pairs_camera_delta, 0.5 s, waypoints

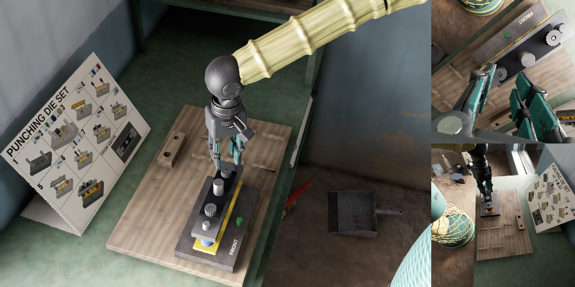R 23 27 1141, 1 69 72, -95 24 -22, 34. Camera 1080, -1 -69 -72

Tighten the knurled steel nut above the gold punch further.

position x=+3 y=+33 z=+44 rotation rx=-0.3 ry=-9.4 rz=-10.2
